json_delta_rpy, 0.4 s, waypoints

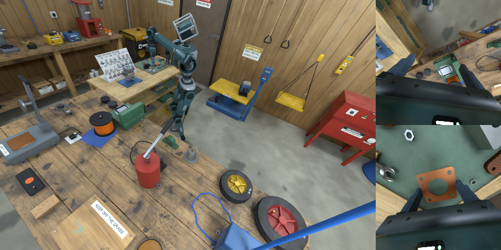R 83 -713 881, 0 0 -100, 13 -99 0, 83. L 390 357 1351, 0 0 -100, 0 100 0, 110. Base. Camera 491 1623 1887, -26 -67 -69, -96 25 12

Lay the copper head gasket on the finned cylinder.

{"right": {"position": {"x": 9.0, "y": 0.2, "z": 26.2}, "rotation": {"roll": -0.3, "pitch": 0.7, "yaw": -0.1}, "grip": 0.66}, "left": {"position": {"x": -0.1, "y": -0.6, "z": 0.3}, "rotation": {"roll": 0.0, "pitch": 0.2, "yaw": 0.0}}, "base": {"forward": 0.0, "left": 0.1, "turn_left": 0.0}}
